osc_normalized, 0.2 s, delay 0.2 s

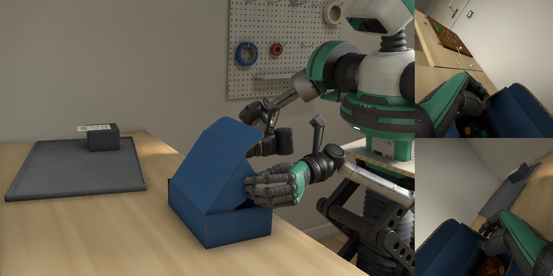R 568 -106 129, 93 33 -15, 34 -94 0, 13, tips 14 33 124, 22 61 127, 4 60 126, -12 60 121, -27 56 109. L 585 113 131, 88 -45 -14, -45 -89 0, 1, tips 15 -36 124, 21 -51 126, 4 -53 125, -12 -56 121, -28 -49 110. Base. Camera 1033 746 430, -46 -85 -26, -88 48 1

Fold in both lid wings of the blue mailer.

[0.000, 0.000, 0.000, 0.000, 0.000, 0.000, 0.45, 0.006, 0.000, -0.006, 0.000, 0.000, 0.000, 0.000, 0.000, 0.000, 0.000, 0.000, 0.000, 0.000, 0.000, 0.000, 0.000, 0.000, 0.000, 0.000, 0.000, 0.000, 1.00, 0.000, 0.000, 0.000, 0.000, 0.000, 0.000, 0.000, 0.000, 0.000, 0.000, 0.000, 0.000, 0.000, 0.000, 0.000, 0.000, 0.000, 0.000]
